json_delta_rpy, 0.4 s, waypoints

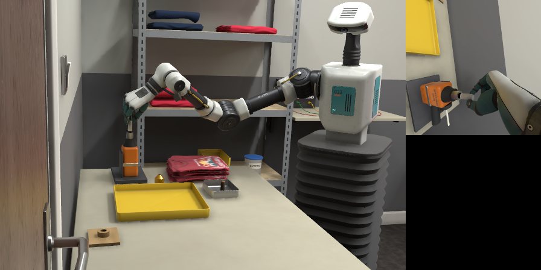R 513 -673 225, -12 -50 -85, 98 -20 -2, 3, tips 15 33 124, 16 59 125, 7 45 63, -10 43 56, -22 42 51. Base. Camera 1871 411 539, -85 -48 -20, -50 86 4

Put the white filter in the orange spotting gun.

{"arm": {"position": {"x": -0.2, "y": -0.3, "z": -7.0}, "rotation": {"roll": 0.4, "pitch": -0.3, "yaw": 3.5}, "grip": 0.00, "thumb": {"thumb_x": 1.0, "thumb_y": 10.4, "thumb_z": -2.9}, "index": {"index_x": 1.6, "index_y": -9.1, "index_z": -2.7}, "middle": {"middle_x": -0.1, "middle_y": -0.7, "middle_z": -0.3}, "ring": {"ring_x": -0.1, "ring_y": 0.3, "ring_z": -0.2}, "little": {"little_x": 0.4, "little_y": 0.0, "little_z": 0.0}}, "base": {"forward": -0.1, "left": -0.1, "turn_left": 0.0}}
